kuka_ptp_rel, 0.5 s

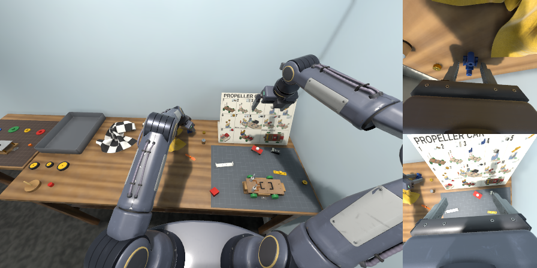R joints 24 23 42 80 -43 67 21, 568 -255 332, 40 0 -91, 0 -100 0, 110. L joints -16 74 -34 53 42 38 125, 727 109 20, 39 -25 -89, 55 84 0, 50. Torso joints 498. Base. Camera 53 3 728, 66 3 -75, 5 -100 0

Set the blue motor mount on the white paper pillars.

L: PTP_REL {A1 0.38, A2 0.52, A3 0.33, A4 -0.45, A5 0.19, A6 -0.18, A7 -0.16}
